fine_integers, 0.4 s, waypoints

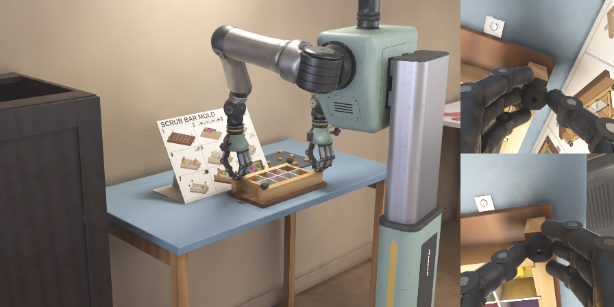R 349 -264 922, 1 1 -100, -97 24 0, 22, tips 0 -18 144, 23 13 145, 0 21 147, -23 15 145. L 537 -16 921, -1 0 -100, 100 8 -1, 21, tips 0 17 144, 23 -12 145, 0 -21 147, -23 -12 145. Base. Camera -781 1721 1638, 59 -76 -28, -79 -61 -1
34941,-26383,92157,-19246,24678,79,2159,0,-1833,14439,2303,1275,14493,0,2096,14693,-2303,1463,14528,53689,-1620,92075,-21281,-22999,102,2128,0,1749,14395,2303,-1244,14508,0,-2149,14707,-2303,-1206,14495,0,0,0

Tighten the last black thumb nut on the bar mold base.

34760,-26510,92097,-6793,30452,48,604,0,-781,14139,2303,1080,14500,0,1248,14493,-2303,1234,14509,53555,-1841,91931,-29269,-11250,157,647,0,1048,14197,2303,-1260,14448,0,-968,14340,-2303,-1205,14446,-9,8,1
